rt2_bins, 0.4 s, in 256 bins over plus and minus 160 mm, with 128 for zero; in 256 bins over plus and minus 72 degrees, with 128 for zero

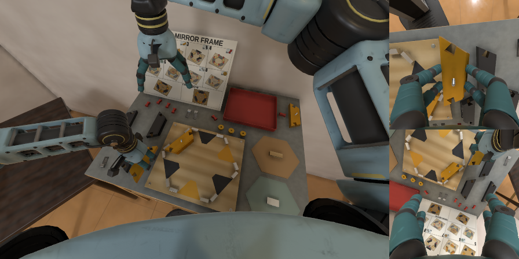R 462 48 304, 0 0 -100, 0 100 0, 112, tips 19 -66 131, 19 66 131, -19 66 131, -19 -66 131. L 328 168 69, 0 0 -100, 46 89 0, 37, tips 19 26 130, 19 -27 131, -19 -27 131, -19 26 131. Base. Head -5 58. Camera 122 -4 587, 53 -5 -85, -9 -100 0

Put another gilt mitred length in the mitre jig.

0 128 128 128 128 128 128 0 128 128 128 128 128 128 128 128 128 128 128 128 92 62 132 128 128 57 204 128 128 128 128 127 128 128 127 129 128 128 128 128 128 128 128 128
